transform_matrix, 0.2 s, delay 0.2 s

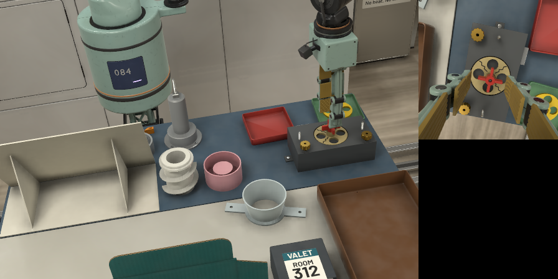R 681 556 149, 2 1 -100, -100 -6 -2, 62. Camera 1817 169 1037, -78 4 -63, 13 99 -10
matrix: 0.058 -0.998 0.017 0.681 -0.998 -0.058 0.006 0.556 -0.005 -0.017 -1.000 0.149; gripper: 0.062

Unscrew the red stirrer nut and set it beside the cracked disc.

matrix: 0.003 -1.000 0.001 0.676 -1.000 -0.003 0.000 0.562 0.000 -0.001 -1.000 0.108
